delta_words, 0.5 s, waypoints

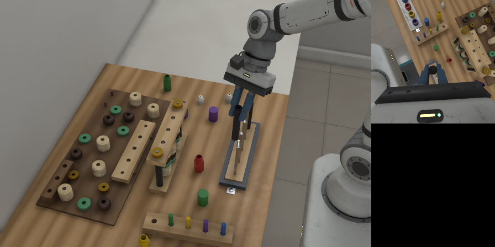R 123 823 819, -25 90 -36, -81 0 59, 18. Base. Camera 1082, -1 72 69, 100 1 0

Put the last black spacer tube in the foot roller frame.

R right 9 down 7 near 2 tipaway 0 close 18
